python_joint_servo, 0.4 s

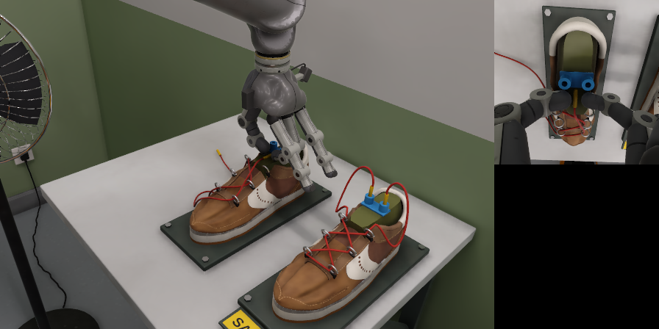R joints 1 40 -25 78 -3 74 60, 686 -196 121, 5 -2 -100, -33 -94 0, 12, tips 0 -19 158, 30 121 160, 0 16 161, -30 122 159. Torso joints 684. Camera 36 -491 551, 74 40 -54, 48 -87 3
arm.servo_j([0.020, 0.702, -0.443, 1.353, -0.046, 1.298, 1.043])
arm.gripper.move(0.012)
arm.move_thumb(0.000, -0.019, 0.158)
arm.move_index(0.030, 0.121, 0.160)
arm.move_middle(0.000, 0.016, 0.161)
arm.move_ring(-0.030, 0.122, 0.159)
torso.move(0.684)

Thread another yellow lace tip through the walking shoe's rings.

arm.servo_j([-0.005, 0.639, -0.453, 1.443, -0.048, 1.263, 1.054])
arm.move_index(0.030, 0.125, 0.157)
arm.move_middle(0.000, 0.017, 0.161)
arm.move_ring(-0.030, 0.124, 0.157)
